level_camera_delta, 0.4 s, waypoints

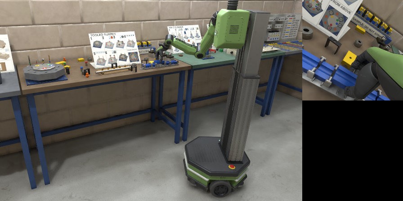R 86 555 2089, -4 100 -3, -47 1 88, 34, tips 15 22 124, 24 71 125, 6 71 125, -10 43 56. Base. Camera 1472, 1 41 91, 100 -3 0

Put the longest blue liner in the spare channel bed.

R499510501500501499485t503527492i498486497m499485495r500500500 B500500500
